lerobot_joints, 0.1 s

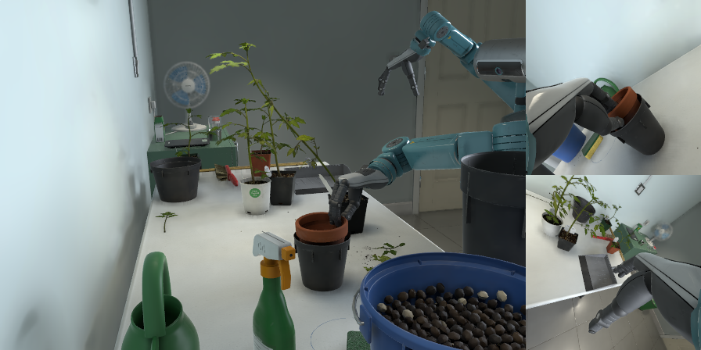R joints 153 7 -81 78 -87 101 -108, 539 16 352, 0 0 -100, 100 0 0, 96, tips 15 -12 123, 21 106 124, 4 106 125. L joints 78 116 -63 136 32 -93 106, 390 626 131, 12 49 -87, -19 -84 -50, 4, tips 15 -35 124, 21 -54 125, 4 -54 126. Torso joints 80. Camera -123 1473 484, 63 -74 -24, -77 -64 -4
{"right_j1.pos": 153.5, "right_j2.pos": 7.3, "right_j3.pos": -80.7, "right_j4.pos": 78.4, "right_j5.pos": -87.4, "right_j6.pos": 100.6, "right_j7.pos": -108.2, "right_grip.pos": 100, "right_thumb_x.pos": 15.0, "right_thumb_y.pos": -12.0, "right_thumb_z.pos": 123.1, "right_index_x.pos": 21.2, "right_index_y.pos": 105.6, "right_index_z.pos": 124.3, "right_middle_x.pos": 4.0, "right_middle_y.pos": 106.3, "right_middle_z.pos": 125.3, "left_j1.pos": 77.9, "left_j2.pos": 116.1, "left_j3.pos": -62.6, "left_j4.pos": 135.7, "left_j5.pos": 31.8, "left_j6.pos": -93.3, "left_j7.pos": 105.8, "left_grip.pos": 4, "left_thumb_x.pos": 14.9, "left_thumb_y.pos": -35.3, "left_thumb_z.pos": 123.7, "left_index_x.pos": 21.2, "left_index_y.pos": -53.7, "left_index_z.pos": 125.1, "left_middle_x.pos": 4.4, "left_middle_y.pos": -54.3, "left_middle_z.pos": 126.0, "t1.pos": 79.6}

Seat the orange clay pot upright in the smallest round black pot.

{"right_j1.pos": 153.5, "right_j2.pos": 7.3, "right_j3.pos": -80.7, "right_j4.pos": 78.5, "right_j5.pos": -87.4, "right_j6.pos": 100.6, "right_j7.pos": -108.2, "right_grip.pos": 100, "right_thumb_x.pos": 15.0, "right_thumb_y.pos": -12.0, "right_thumb_z.pos": 123.1, "right_index_x.pos": 21.2, "right_index_y.pos": 105.6, "right_index_z.pos": 124.3, "right_middle_x.pos": 4.0, "right_middle_y.pos": 106.3, "right_middle_z.pos": 125.3, "left_j1.pos": 77.4, "left_j2.pos": 115.8, "left_j3.pos": -63.2, "left_j4.pos": 135.8, "left_j5.pos": 30.7, "left_j6.pos": -93.4, "left_j7.pos": 106.6, "left_grip.pos": 0, "left_thumb_x.pos": 19.2, "left_thumb_y.pos": -62.3, "left_thumb_z.pos": 111.9, "left_index_x.pos": 19.5, "left_index_y.pos": -35.8, "left_index_z.pos": 116.3, "left_middle_x.pos": 4.9, "left_middle_y.pos": -40.7, "left_middle_z.pos": 118.1, "t1.pos": 79.8}
